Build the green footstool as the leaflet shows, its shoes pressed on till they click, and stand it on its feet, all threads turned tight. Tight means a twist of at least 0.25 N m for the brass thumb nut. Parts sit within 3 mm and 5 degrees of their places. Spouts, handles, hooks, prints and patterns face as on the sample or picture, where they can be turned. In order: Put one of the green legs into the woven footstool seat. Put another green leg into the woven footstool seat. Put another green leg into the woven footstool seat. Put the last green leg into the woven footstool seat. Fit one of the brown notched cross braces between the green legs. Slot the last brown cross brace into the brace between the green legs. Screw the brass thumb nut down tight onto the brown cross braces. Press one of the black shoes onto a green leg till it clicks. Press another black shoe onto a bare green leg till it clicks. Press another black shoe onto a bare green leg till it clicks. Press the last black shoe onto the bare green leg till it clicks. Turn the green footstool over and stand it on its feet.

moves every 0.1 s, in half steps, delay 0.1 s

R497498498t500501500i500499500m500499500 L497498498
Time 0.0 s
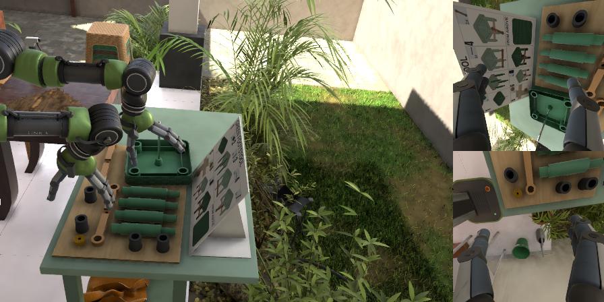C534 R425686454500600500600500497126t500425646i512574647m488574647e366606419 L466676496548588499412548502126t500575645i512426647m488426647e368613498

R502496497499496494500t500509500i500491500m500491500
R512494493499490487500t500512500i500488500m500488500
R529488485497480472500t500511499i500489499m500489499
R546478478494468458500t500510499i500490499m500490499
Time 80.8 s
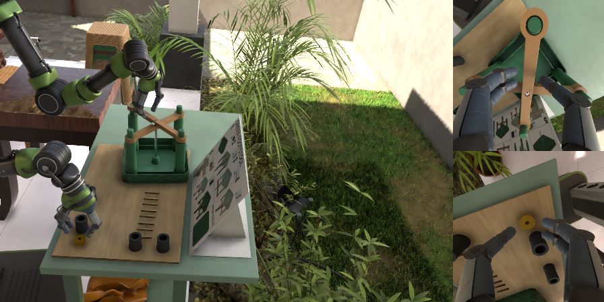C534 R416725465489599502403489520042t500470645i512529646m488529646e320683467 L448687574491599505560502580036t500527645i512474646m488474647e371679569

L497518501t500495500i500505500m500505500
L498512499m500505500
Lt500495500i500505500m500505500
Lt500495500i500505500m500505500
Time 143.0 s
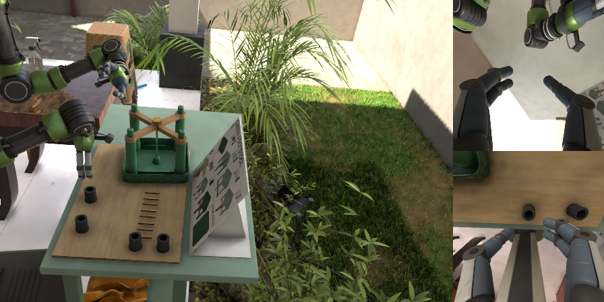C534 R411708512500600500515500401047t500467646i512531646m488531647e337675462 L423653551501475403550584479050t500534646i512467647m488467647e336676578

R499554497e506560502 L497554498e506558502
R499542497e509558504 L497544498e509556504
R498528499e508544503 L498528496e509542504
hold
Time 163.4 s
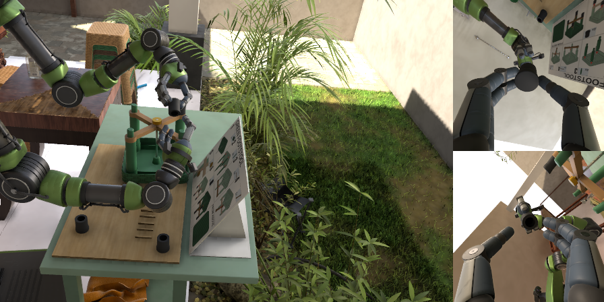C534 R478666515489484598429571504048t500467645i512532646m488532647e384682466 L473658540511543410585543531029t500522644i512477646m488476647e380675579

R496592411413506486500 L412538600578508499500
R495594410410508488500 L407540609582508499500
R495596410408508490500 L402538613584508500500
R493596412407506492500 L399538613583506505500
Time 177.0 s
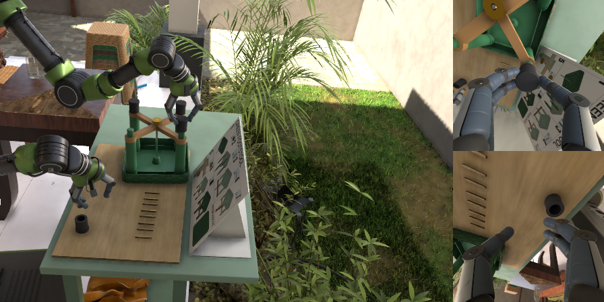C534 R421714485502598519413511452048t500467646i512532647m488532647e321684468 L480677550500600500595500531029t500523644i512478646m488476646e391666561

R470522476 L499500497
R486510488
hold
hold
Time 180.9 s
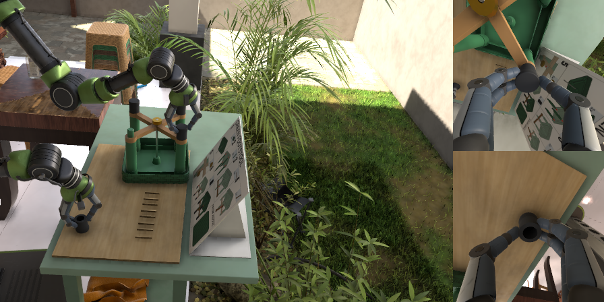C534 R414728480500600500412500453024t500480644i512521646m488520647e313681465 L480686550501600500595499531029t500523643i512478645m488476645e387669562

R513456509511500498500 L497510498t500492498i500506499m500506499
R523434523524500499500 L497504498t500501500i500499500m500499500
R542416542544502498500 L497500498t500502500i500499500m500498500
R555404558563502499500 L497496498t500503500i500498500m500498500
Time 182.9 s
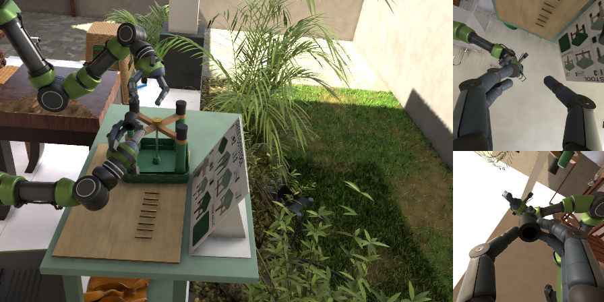C534 R445663513498476597413549511024t500479644i512521646m488519647e344688468 L450658543503547412596522515050t500534645i512467646m488467646e367682580

R502484523 L464486460467502502500
L481496463483502501500
L492500476
L495502485
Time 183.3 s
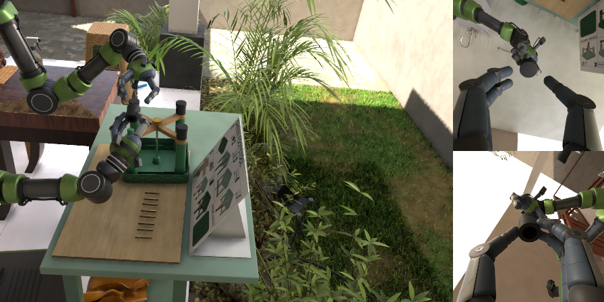C534 R445661517499470595413548514024t500479644i512521646m488519647e344688467 L445655537502531405596525510050t500534645i512467646m488467646e358685579

hold
hold
L498500496
hold
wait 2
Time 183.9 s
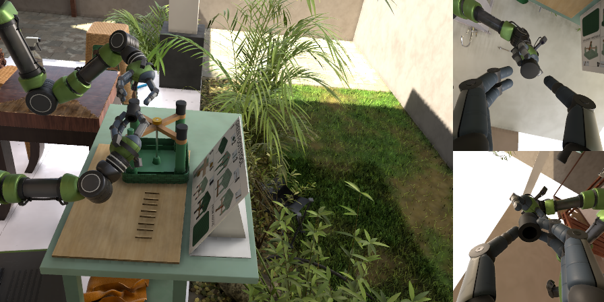C534 R445661517499470595413548514024t500479644i512521646m488519647e344688467 L445655536501530405596525509050t500534645i512467646m488467646e357685579

R496500495
hold
hold
R497498498
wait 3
L499502490500502500500
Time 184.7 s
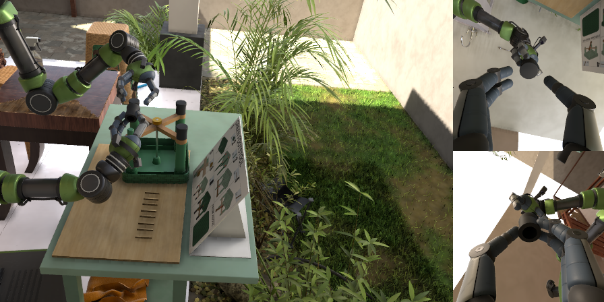C534 R445660517499470595413548514024t500479644i512521646m488519647e344688467 L445655536501530405596525509050t500534645i512467646m488467646e357685579

L502506479502504501500
L503510466502506504500
L504514454503506502500
L503514452503506502500
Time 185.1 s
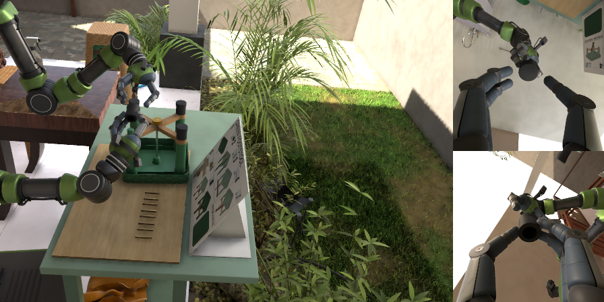C534 R445660517499470595413548514024t500479644i512521646m488519647e344688467 L445656533499530405596526507050t500534645i512467646m488467646e358685579

R498500496 L501514455502504501500t500496500i500504500m500504500
L499510466t500495500i500505500m500505500
L498506477t500495500
Lt500495500i500505500m500505500
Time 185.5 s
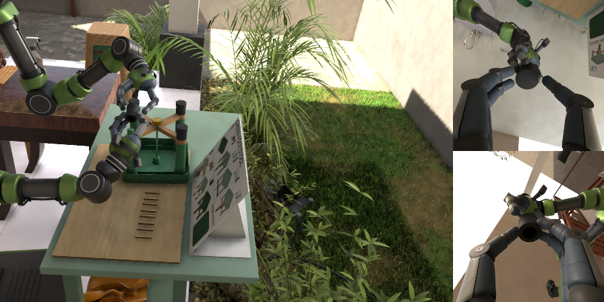C534 R445661517499470595413548514024t500479644i512521646m488519647e344688467 L446658527497531405596526505043t500531645i512470646m488470646e359685577

Lt500495500i500505500m500505500
Lt500495500i500505500m500505500
Lt500495500i500505500m500505500
Lt500499500i500500501m500501500
Lt500489496i500508497m500509497
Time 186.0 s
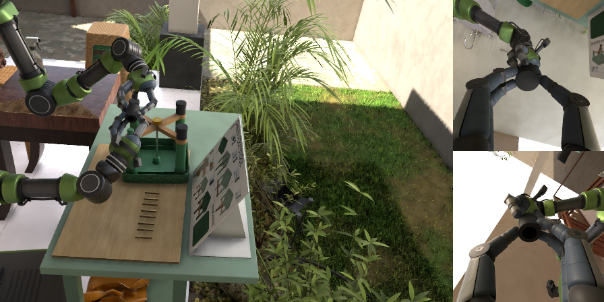C534 R445661517499470595413548514024t500479644i512521646m488519647e344688467 L445658526497531405596526505033t500525646i512475647m488475647e359685576

Lt500477491i500518494m500518494
Lt500469485i500524490m500525490
Rt500521492i500480492m500480492 Lt500471486i500523491m500524491
Rt500507498i500493498m500493498 Li500524491m500525491
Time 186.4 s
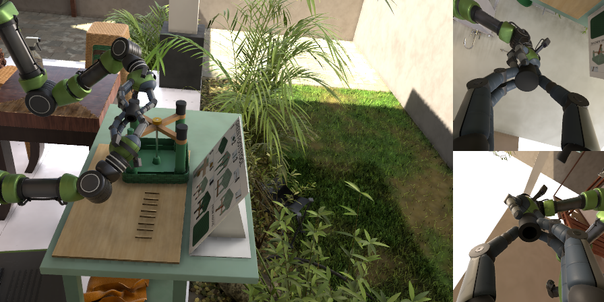C534 R445660517499470595413548514024t500479644i512521646m488519647e344688467 L446658526497531405596526506029t500523644i512477646m488476646e358685576

Rt500499500i500501500m500501500
Rt500498500i500502500m500502500
Rt500498500i500503500m500503500
Rt500497500i500504500m500504500
Rt500491500i500509500m500512500
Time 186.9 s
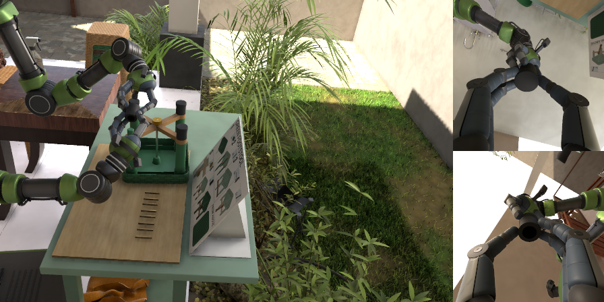C534 R445660517499470595413548514030t500476645i512524647m488522647e344688467 L446658526497531405596527506029t500522644i512477646m488476646e358685576

Rm500509500
Ri500505500
hold
Rt500499501
R498500496
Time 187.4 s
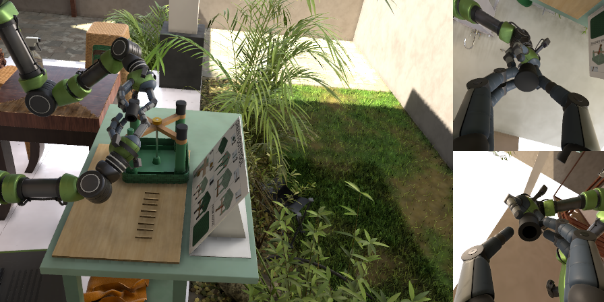C534 R445661517499470595413548514048t500467645i512532647m488532647e344688467 L446658526497531405596526506029t500522644i512477646m488476646e358685576

R499500494
R499502487
R499504480 L498502499503500499500
R498508470 L495506504516500498500
R499512461 L492512512530502494500
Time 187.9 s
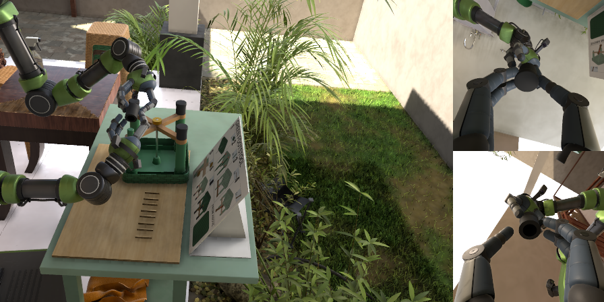C534 R445661515499470595413548514049t500466646i512532647m488532647e344688468 L446658526497532405596526506029t500522644i512477646m488476646e359685576

R499512461 L488520521552502491500
R499510466 L487526530570504489500
R498506477 L486532536581504489500
L482534541589504489500
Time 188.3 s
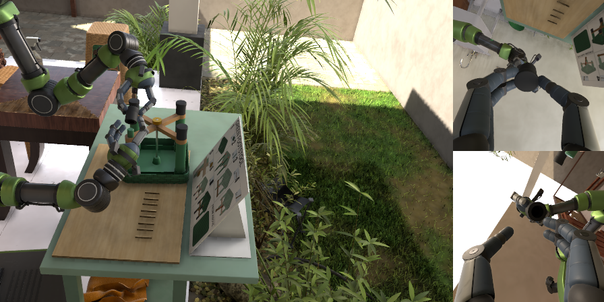C534 R445663510499470595413548514049t500466646i512532647m488532647e344688468 L444662529498551414597521510029t500522644i512477646m488476646e361684576

L481534543592504491500
L479534543593504494500
L477532542593506497500
R498500496 L478532541590506497500
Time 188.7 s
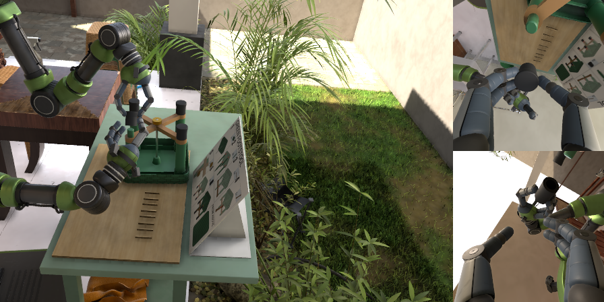C534 R445663509499470595413548514049t500466646i512532647m488532647e344688468 L442668537500585447598510515029t500522644i512477646m488476646e366682571

L480534534579504500500
L484534528565504500500
L488530518545502501500
L491524511528502502500t500473488m500526490
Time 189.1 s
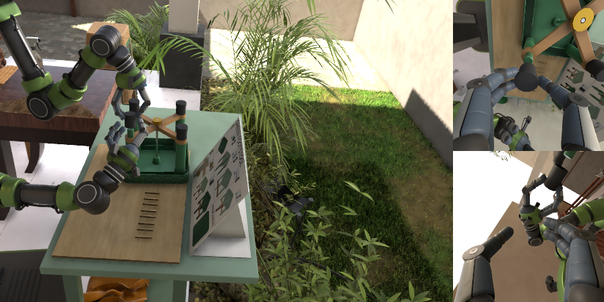C534 R445663509499470595413548514049t500466646i512532647m488532647e344688468 L439674544500600491599502515029t500522644i512477646m488476646e366681565

L495516504
L497508501506500499500
hold
hold
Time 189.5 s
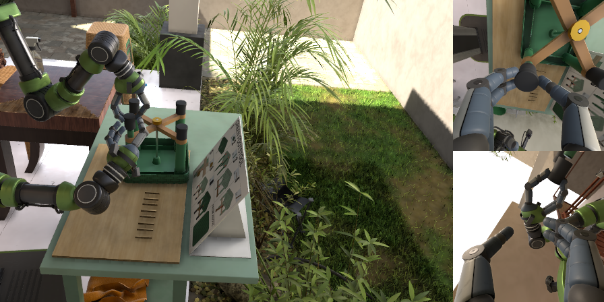C534 R445663509499470595413548514049t500466646i512532647m488532647e344688468 L438677546499600500599501514029t500522644i512477646m488476646e364682564

hold
L499502497499500502500
L499504497501500503500
L501510498499500504500
L502518497
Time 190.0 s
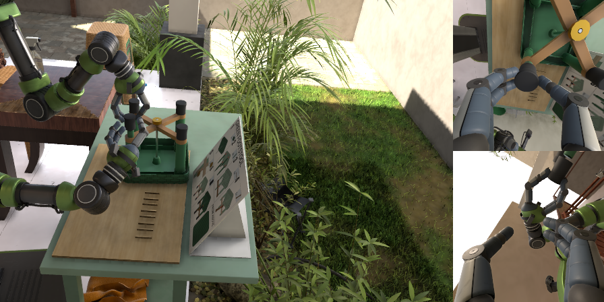C534 R445663509499470595413548514049t500466646i512532647m488532647e344688468 L439677546499600499599501514029t500522644i512477646m488476646e364682564

L501528498501500503500
L499536497
L497538498
L497538498
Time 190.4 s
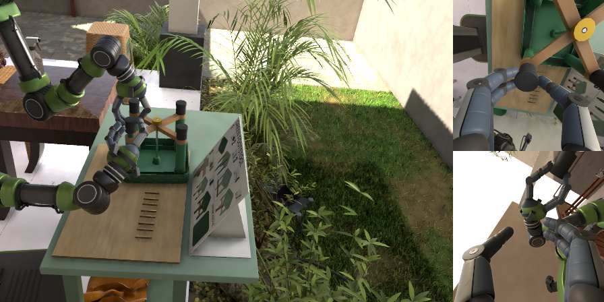C534 R445663509499470595413548514049t500466646i512532647m488532647e344688468 L439681546497600500599503514029t500522644i512477646m488476646e363683565

L498536496
L498532496
L498528496
L497528498
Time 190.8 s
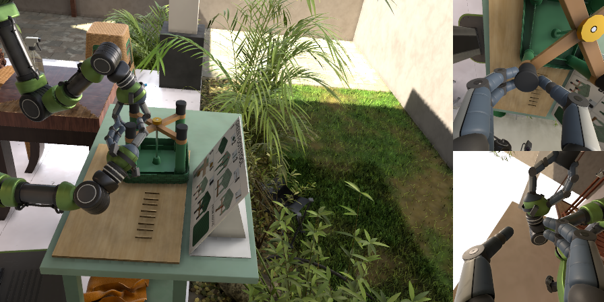C534 R445663509499470595413548514049t500466646i512532647m488532647e344688468 L439685546498600500599502514028t500522644i512477646m488476646e360684566

Lt500472487i500523492m500524492
hold
L498526499501500503500
hold
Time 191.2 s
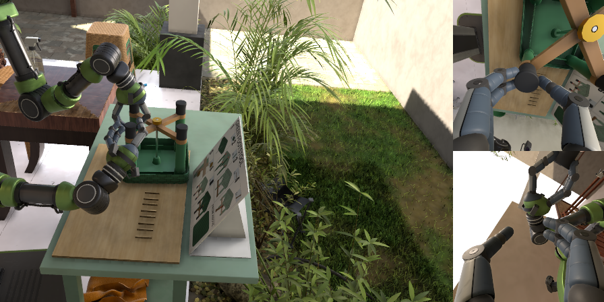C534 R445663509499470595413548514049t500466646i512532647m488532647e345688468 L439686546498600499599502514028t500522643i512477645m488476645e359684566

hold
R504506501496500492500t500497500i500503500m500503500 L497522498
R508512506490502482500 L497516498t500479492i500518495m500519495
R517524511484506463500 L497510498t500493498i500506499m500507499
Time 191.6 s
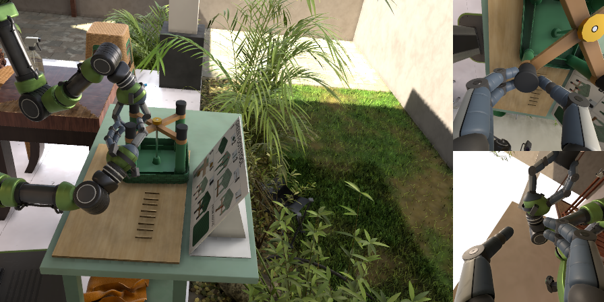C534 R445663509498470596413548513050t500466646i512533647m488533647e345688468 L439686546498600499599502514028t500521643i512477645m488476645e360684566

R524536518476510449500 L497504498t500501500i500499500m500499500
R528546523472512434500 L497500498t500502500i500498500m500498500
R529552529467514426500 L497494498t500502500i500497500m500497500
R531554530468516421500 L497482498t500503500i500497500m500497500
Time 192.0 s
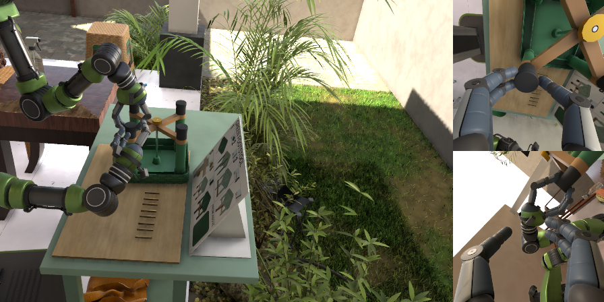C534 R448668512497482598427568510054t500464646i512535647m488535647e351689467 L439686546497600499599503514033t500524643i512475645m488474646e360684566

R530554531469516417500 L498468499498498499500t500509502i500493501m500494501
R531556530471516416500 L495458504491492499500
R531558530471516416500 L491458513480484501500
R532560531472516415500 L483470525466470504500t500503500m500498500
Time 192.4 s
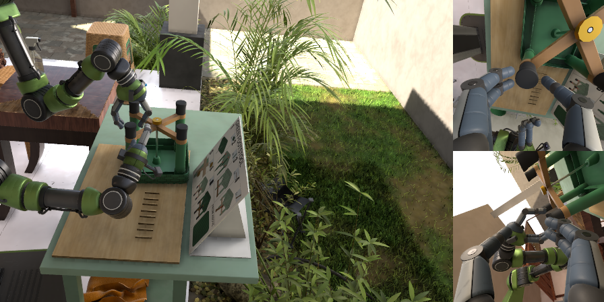C534 R453677517501499600463593501054t500464646i512535647m488535647e359688467 L439682546497600498599503515046t500531645i512469646m488468646e362683565

R532560531474514416500 L477484535452458507500t500502500
R532560531475514414500 L470498538443450510500i500499500
R532558531475512414500 L465508535438444514500
R533560529478512414500 L461514530435444519500
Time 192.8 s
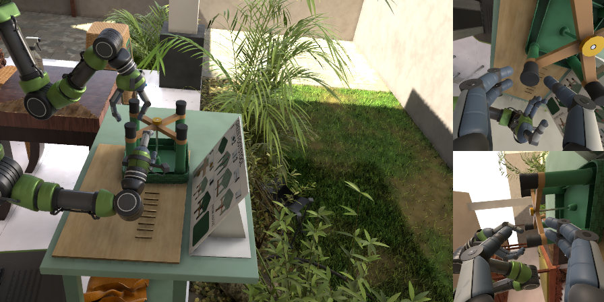C534 R459687522511511599506599488054t500464646i512535647m488535647e367687467 L436679550497597476594511532050t500534645i512467646m488467646e361684570

R532558528478510414500 L457518525434444524500
R532560528481510413500 L457520522435444529500
R530560527481508413500 L459522519436444532500
R530558527483506412500 L460524517438444536500
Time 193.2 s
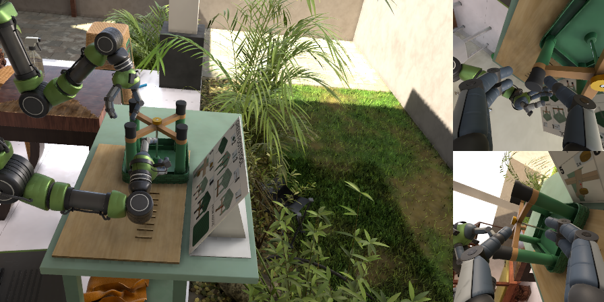C534 R463695526522515596543587477054t500464646i512535647m488535647e374686467 L431681553498585447581532549051t500534645i512467646m488467646e353686576

R528556526483504412500 L460524517440446537500
R527556525483504412500 L462526518440446540500
R527556525483502412500 L465526520439448541500
R527554525484500415500 L470528521441448542500
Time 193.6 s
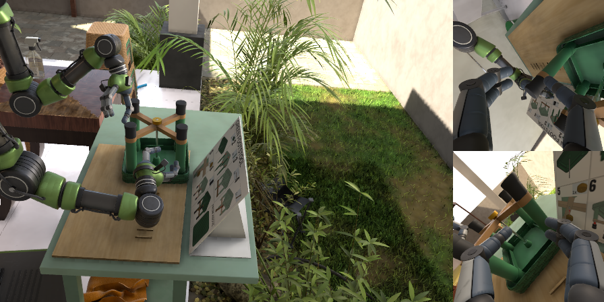C534 R469705531533510594579552467054t500464646i512535647m488535647e382683469 L425684556505560420553566553051t500534645i512467646m488467646e342688578

R526550527485498421500 L471528522440448544500
R522544532489498437500 L475530524441448545500
R518536534492498454500 L475532527441450545500
R514526533 L477532528443450546500
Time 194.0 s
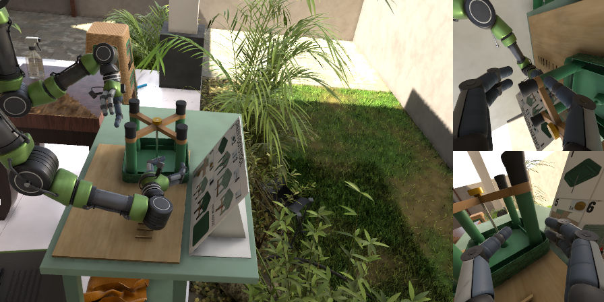C534 R474714535535502594593512465054t500464646i512535647m488535647e391679470 L421688560518535408522590538051t500534645i512467646m488467646e332689576

R511518527497500486500 L479532532441450545500
R506510516 L481534533441450545500
L482534534441450545500
L485536538440452547500
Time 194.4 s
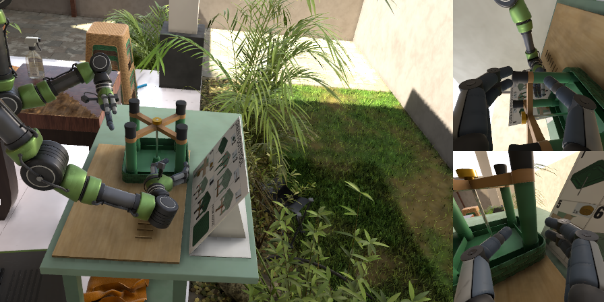C534 R476717540535500594594500465054t500464646i512535647m488535647e397676473 L418693565538512408491599510051t500534645i512467646m488467646e325688572

L486538539439452546500
L488540540439452546500
L490540541437454545500
L490542544437454545500
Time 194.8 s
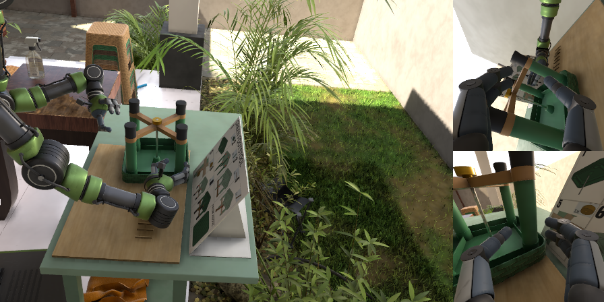C534 R476718541535500594594500465054t500464646i512535647m488535647e397676473 L417698571560496420470591473051t500534645i512467646m488467646e320688567

L492542545437456545500
L494544546434458545500
L496544546434460545500
L499546545431464546500
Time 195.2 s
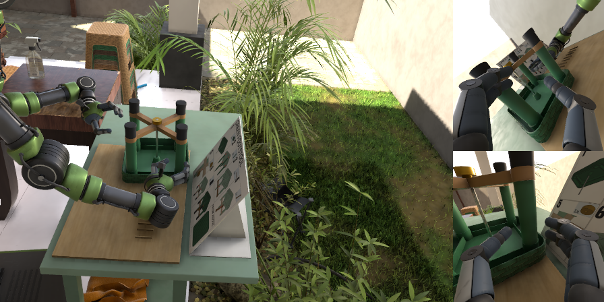C534 R476718541535500594594500465054t500464646i512535647m488535647e397676473 L416703578577489437461571441051t500534645i512467646m488467646e318687563

L504546545431466546500
L510544540433470544500
L517540535436476539500
L528536523447482532500
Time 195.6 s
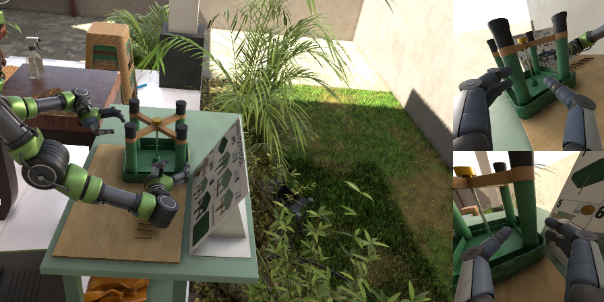C534 R476718541535500594594500465054t500464646i512535647m488535647e397676473 L417711586590491457462534414051t500534645i512467646m488467646e319687561

L534530513460488524500
L535522501
L529516495
hold
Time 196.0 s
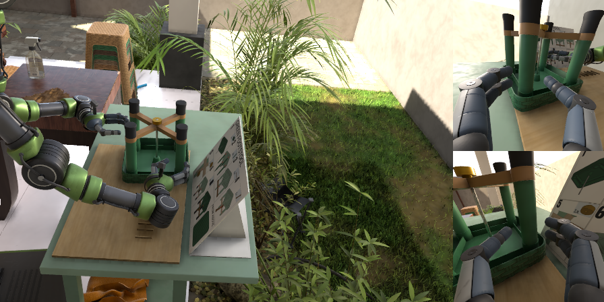C534 R476718541535500594594500465054t500464646i512535647m488535647e397676473 L422717590595497468468501405051t500534645i512467646m488467646e320687564

hold
L502500497
hold
hold
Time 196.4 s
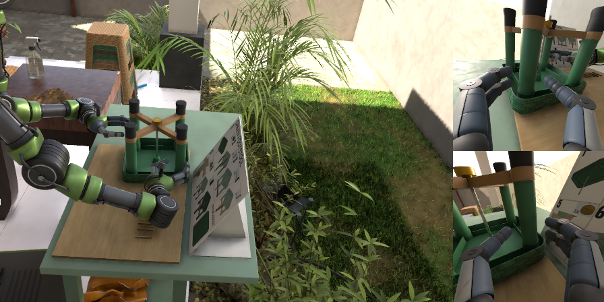C534 R476718541535500594594500465054t500464646i512535647m488535647e397676473 L425718589595497469469500405051t500534645i512467646m488467646e321687565

hold
R499498504 L505498496
R502498511 L513498494
R506496523 L523498491
R510496533 L532496488
R511498534 L533496486500498500500
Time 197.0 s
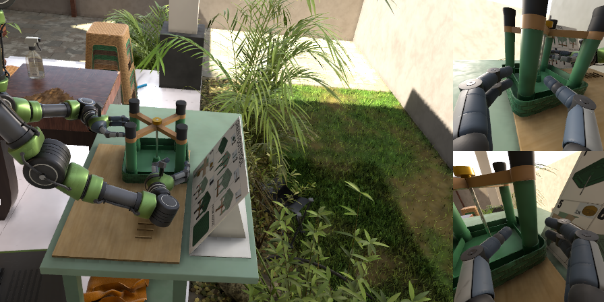C534 R477717542535500594594500465054t500464646i512535647m488535647e398675473 L426718589595497469469500405051t500534645i512467646m488467646e321688566

R509498530t500505500i500496500m500495500 L532496488t500496500i500504500m500504500
R506498520i500495500 L523498491i500505500m500505500
R501498513t500506500i500495500m500495500 L513498494t500495500
Rt500506500i500495500m500494500 Lt500495500i500505500m500505500
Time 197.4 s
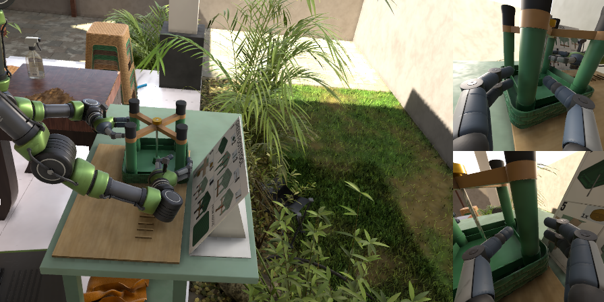C534 R478717547535500594594500465050t500466646i512533647m488533647e402673476 L431717587595497469469500405047t500533645i512468646m488468646e322688568

R499498502t500506500i500495500m500494500 Lt500496500i500505500m500505500
R498498499t500506500i500495500m500494500 Lt500495500i500505500m500505500
Rt500506500i500495500m500494500 Lt500496500i500505500m500505500
Rt500503500i500495500m500494500 Lt500496500i500505500m500505500
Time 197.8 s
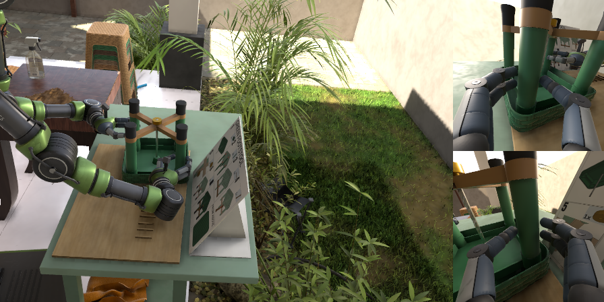C534 R479717548535500594594500465035t500474646i512526647m488525647e403672476 L432717587595497470470500405034t500526645i512475646m488475646e322688568

Rt500500499i500495500m500499499 Lt500499500i500501500m500501500
Rt500508497i500495499m500494498 Lt500488496i500509497m500509497
Rt500521492i500487496m500485495 Lt500476490i500517494m500518494
Rt500531486i500479491m500477491 Lt500469485i500524491m500524491
Rt500532484i500476490m500475490
R498494496t500531485 L498496499i500524491m500524491
R498490496 L498490499
